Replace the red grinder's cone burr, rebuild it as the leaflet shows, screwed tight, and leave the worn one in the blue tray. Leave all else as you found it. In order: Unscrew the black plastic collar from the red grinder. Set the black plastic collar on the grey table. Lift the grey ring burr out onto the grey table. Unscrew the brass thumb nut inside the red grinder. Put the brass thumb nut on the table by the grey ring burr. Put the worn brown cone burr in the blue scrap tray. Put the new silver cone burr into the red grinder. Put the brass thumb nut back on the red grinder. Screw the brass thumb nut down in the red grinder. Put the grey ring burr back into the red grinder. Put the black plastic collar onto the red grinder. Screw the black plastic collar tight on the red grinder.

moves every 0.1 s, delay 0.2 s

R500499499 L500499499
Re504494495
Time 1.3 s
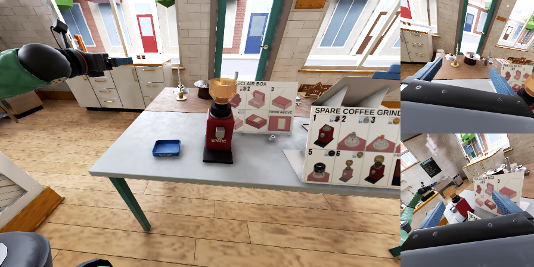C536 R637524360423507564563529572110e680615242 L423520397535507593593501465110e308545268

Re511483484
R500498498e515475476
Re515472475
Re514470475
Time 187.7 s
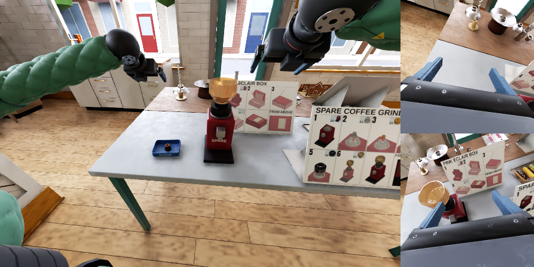C536 R554523357515560578598500481110e666518293 L446543409502563578600500498110e332545325

hold
hold
hold
hold
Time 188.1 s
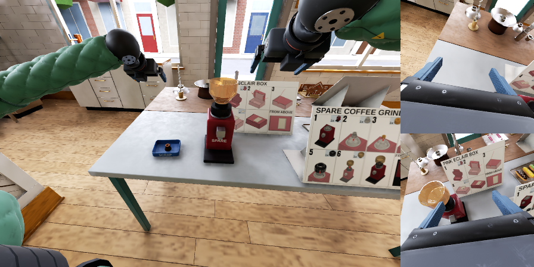C536 R554523357515560578598500481110e666518293 L446543409502563578600500498110e332545325

done
